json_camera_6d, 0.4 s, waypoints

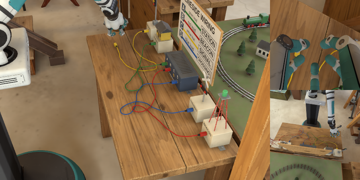R -98 -334 1770, 10 26 96, 96 24 -16, 44, tips 0 -30 146, 28 -9 146, 18 24 146, -18 24 147, -28 -9 146. Base. Camera 997, 0 -76 -65
{"arm": {"position": [-0.098, -0.334, 1.770], "rotation": [0.275, -0.935, 0.222, 0.957, 0.243, -0.161], "gripper": 0.044, "thumb": [0.000, -0.030, 0.146], "index": [0.028, -0.009, 0.146], "middle": [0.018, 0.024, 0.146], "ring": [-0.018, 0.024, 0.147], "little": [-0.028, -0.009, 0.146]}, "base": [0.000, 0.000, 0.000]}

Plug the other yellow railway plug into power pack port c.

{"arm": {"position": [-0.123, -0.301, 1.774], "rotation": [0.026, -0.972, 0.233, 0.980, 0.071, 0.186], "gripper": 0.045, "thumb": [0.000, -0.030, 0.147], "index": [0.028, -0.009, 0.146], "middle": [0.018, 0.024, 0.146], "ring": [-0.018, 0.024, 0.147], "little": [-0.028, -0.009, 0.146]}, "base": [0.000, 0.000, 0.000]}
